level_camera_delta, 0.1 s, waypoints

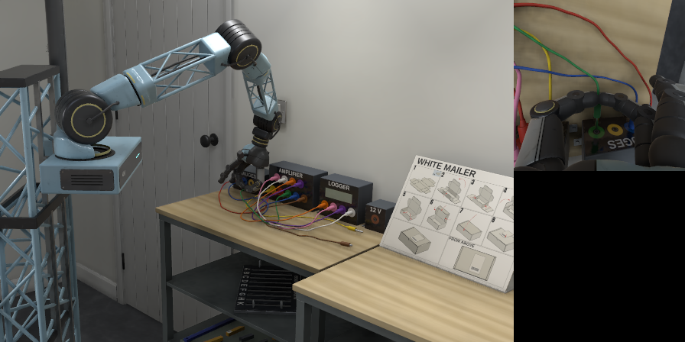R -38 715 2378, -29 96 1, -70 -22 68, 0, tips 0 -13 158, 30 94 176, 0 7 161, -30 93 176. Base. Camera 757, 0 26 97, 100 -1 0

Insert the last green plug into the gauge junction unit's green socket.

R506500507500500499500t500508495i500500500m500487492r500500500 B500500500
